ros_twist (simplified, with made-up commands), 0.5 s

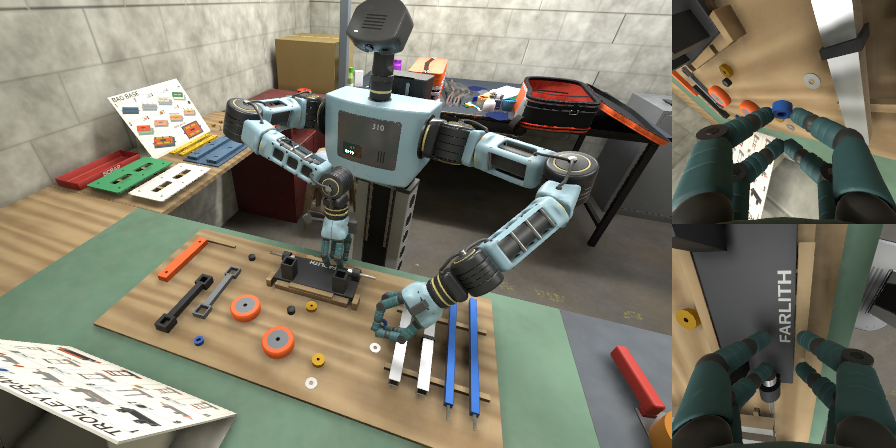R 373 61 66, 10 9 -99, -97 -22 -11, 24, tips 19 -20 131, 19 20 132, -19 20 131, -19 -20 131. L 527 262 95, 35 -59 -73, 29 81 -51, 14, tips 18 13 131, 19 -17 130, -19 -6 130, -19 6 130. Base. Camera 940 383 652, -70 -41 -58, -52 86 3

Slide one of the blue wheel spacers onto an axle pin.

right_twist: {linear: {x: -0.003, y: 0.017, z: -0.009}, angular: {x: 0.00, y: -0.01, z: -0.01}}
right_gripper: {position: 0.024}
right_thumb: {thumb_x: 0.000, thumb_y: 0.000, thumb_z: 0.000}
right_index: {index_x: 0.000, index_y: 0.000, index_z: 0.000}
right_middle: {middle_x: 0.000, middle_y: 0.000, middle_z: 0.000}
right_ring: {ring_x: 0.000, ring_y: 0.000, ring_z: 0.000}
left_twist: {linear: {x: -0.111, y: -0.022, z: -0.001}, angular: {x: -0.60, y: 0.87, z: 0.95}}
left_gripper: {position: 0.000}
left_thumb: {thumb_x: 0.000, thumb_y: -0.003, thumb_z: 0.000}
left_index: {index_x: 0.000, index_y: 0.002, index_z: 0.000}
left_middle: {middle_x: 0.000, middle_y: 0.003, middle_z: 0.000}
left_ring: {ring_x: 0.000, ring_y: -0.002, ring_z: 0.000}
cmd_vel: {linear: {x: 0.000, y: 0.000}, angular: {z: 0.000}}
